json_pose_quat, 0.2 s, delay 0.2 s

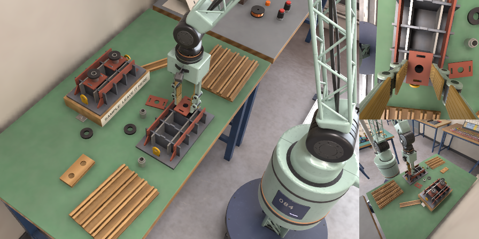R 103 -495 936, 0 0 -100, 0 -100 0, 53. Base. Camera 878 -60 2001, -52 -31 -80, -54 84 3
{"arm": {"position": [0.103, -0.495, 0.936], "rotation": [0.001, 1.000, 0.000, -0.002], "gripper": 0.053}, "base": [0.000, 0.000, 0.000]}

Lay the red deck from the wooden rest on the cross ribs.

{"arm": {"position": [0.105, -0.492, 0.933], "rotation": [0.000, 1.000, -0.004, 0.003], "gripper": 0.044}}
